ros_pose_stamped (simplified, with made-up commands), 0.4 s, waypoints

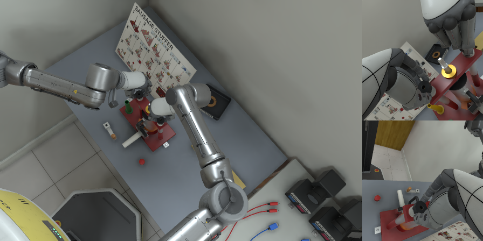R 584 15 270, 0 0 -100, -64 77 0, 12, tips 15 31 134, 16 70 135, 7 48 68, -11 46 60. L 606 144 269, 0 0 -100, -91 42 0, 22, tips 15 -31 134, 26 -69 135, 6 -69 135, -12 -47 60. Base. Camera 324 -217 1340, 27 15 -95, 65 -76 7
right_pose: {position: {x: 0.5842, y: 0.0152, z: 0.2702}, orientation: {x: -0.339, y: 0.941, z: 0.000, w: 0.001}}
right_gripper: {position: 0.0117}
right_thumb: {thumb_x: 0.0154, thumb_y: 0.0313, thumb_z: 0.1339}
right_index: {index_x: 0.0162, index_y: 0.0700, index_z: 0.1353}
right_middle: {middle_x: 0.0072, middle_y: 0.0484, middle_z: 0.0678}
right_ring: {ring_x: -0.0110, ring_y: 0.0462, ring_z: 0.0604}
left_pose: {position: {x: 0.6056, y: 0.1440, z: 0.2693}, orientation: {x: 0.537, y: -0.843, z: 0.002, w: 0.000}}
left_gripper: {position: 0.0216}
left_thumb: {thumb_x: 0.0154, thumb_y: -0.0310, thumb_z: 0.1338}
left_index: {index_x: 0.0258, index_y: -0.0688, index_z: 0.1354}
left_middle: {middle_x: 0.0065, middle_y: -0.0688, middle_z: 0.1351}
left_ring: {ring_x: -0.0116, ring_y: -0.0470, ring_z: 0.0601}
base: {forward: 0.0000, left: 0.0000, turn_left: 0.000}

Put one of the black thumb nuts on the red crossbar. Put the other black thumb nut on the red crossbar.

right_pose: {position: {x: 0.5846, y: 0.0151, z: 0.2643}, orientation: {x: -0.339, y: 0.941, z: 0.000, w: 0.001}}
right_gripper: {position: 0.0000}
right_thumb: {thumb_x: 0.0134, thumb_y: 0.0523, thumb_z: 0.1269}
right_index: {index_x: 0.0196, index_y: 0.0490, index_z: 0.1283}
right_middle: {middle_x: 0.0071, middle_y: 0.0484, middle_z: 0.0677}
right_ring: {ring_x: -0.0110, ring_y: 0.0463, ring_z: 0.0604}
left_pose: {position: {x: 0.6059, y: 0.1437, z: 0.2635}, orientation: {x: 0.537, y: -0.843, z: 0.002, w: 0.000}}
left_gripper: {position: 0.0072}
left_thumb: {thumb_x: 0.0154, thumb_y: -0.0511, thumb_z: 0.1277}
left_index: {index_x: 0.0238, index_y: -0.0573, index_z: 0.1315}
left_middle: {middle_x: 0.0064, middle_y: -0.0599, middle_z: 0.1317}
left_ring: {ring_x: -0.0116, ring_y: -0.0471, ring_z: 0.0601}
base: {forward: 0.0001, left: 0.0000, turn_left: 0.000}
